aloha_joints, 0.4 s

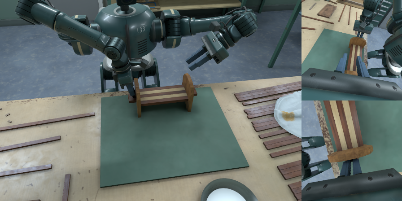R joints 139 18 -122 110 -42 56 156, 369 -7 107, 1 21 -98, 100 0 1, 8. L joints 127 65 -101 96 -31 81 127, 414 208 256, 0 -77 -64, -100 0 -1, 28. Torso joints 268. Base. Camera 1035 -25 735, -69 10 -72, 14 99 0
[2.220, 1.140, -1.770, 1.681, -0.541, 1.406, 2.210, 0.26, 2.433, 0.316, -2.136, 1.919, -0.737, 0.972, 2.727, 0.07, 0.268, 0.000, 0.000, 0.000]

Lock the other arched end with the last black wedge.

[2.219, 1.138, -1.771, 1.678, -0.540, 1.407, 2.209, 0.26, 2.402, 0.305, -2.155, 1.929, -0.758, 0.937, 2.724, 0.00, 0.267, 0.000, 0.000, 0.000]
